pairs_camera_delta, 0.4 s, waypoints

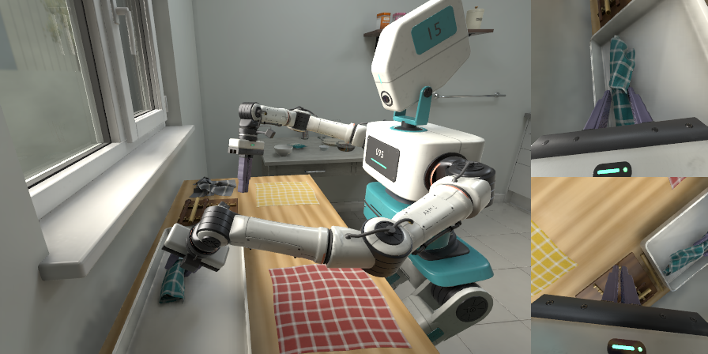R -76 40 965, -10 99 13, -61 4 -79, 7. L -216 225 705, -49 52 70, 85 46 25, 38. Base. Camera 485, -1 -94 -34

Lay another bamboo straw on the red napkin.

R: grip=+2 | L: position x=+5 y=-8 z=-9 rotation rx=+0.0 ry=+0.1 rz=+0.0 | base forward=+0 left=+0 turn_left=+0.0
